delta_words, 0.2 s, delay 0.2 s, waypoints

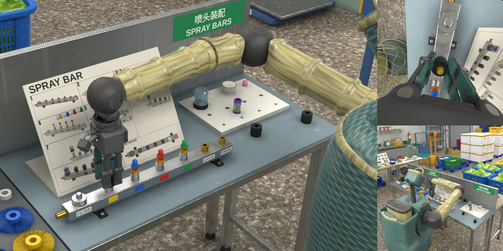R -159 960 1264, 0 100 0, -52 0 85, 31. Base. Camera 1050, 2 54 84, 100 -4 0

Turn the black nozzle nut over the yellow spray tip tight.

R up 2 cw 17 close 10 B500500500
